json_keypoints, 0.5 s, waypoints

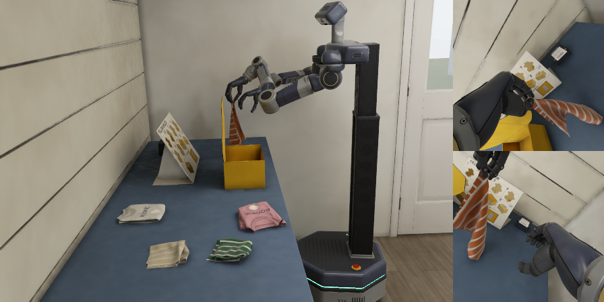R 515 -205 232, 29 24 -92, 92 20 34, 50, tips 14 14 124, 21 79 125, 4 79 126, -13 80 122, -28 81 109. L 566 -1 316, 15 22 -96, -98 -7 -17, 0, tips 15 -45 122, 22 -56 125, 4 -57 124, -12 -53 122, -27 -56 109. Base. Camera 260 2282 728, 15 -95 -29, -99 -14 -4
{"right": {"points": [480.3, -233.8, 343.3, 483.2, -211.5, 220.3, 547.6, -197.6, 244.4], "thumb": [14.5, 14.2, 124.4], "index": [21.4, 79.3, 125.4], "middle": [3.9, 79.3, 125.5], "ring": [-12.8, 79.7, 121.6], "little": [-28.0, 81.4, 109.3]}, "left": {"points": [548.6, -27.8, 432.0, 556.6, -1.9, 314.7, 576.3, -0.6, 318.0], "thumb": [15.0, -44.5, 121.6], "index": [21.5, -56.3, 124.5], "middle": [4.1, -56.9, 124.4], "ring": [-12.4, -53.2, 121.9], "little": [-27.2, -55.8, 109.4]}, "base": [0.0, 0.0, 0.000]}

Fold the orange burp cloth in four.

{"right": {"points": [480.4, -233.2, 343.4, 483.0, -211.2, 220.3, 547.8, -197.1, 244.4], "thumb": [14.6, 14.0, 124.4], "index": [21.4, 78.8, 125.4], "middle": [4.0, 79.0, 125.5], "ring": [-12.8, 80.3, 121.7], "little": [-27.9, 81.2, 109.3]}, "left": {"points": [548.8, -27.9, 431.9, 556.7, -2.0, 314.6, 576.4, -0.7, 317.9], "thumb": [16.5, -49.4, 119.8], "index": [20.9, -51.8, 122.9], "middle": [4.2, -56.5, 124.0], "little": [-27.2, -56.5, 109.5]}}
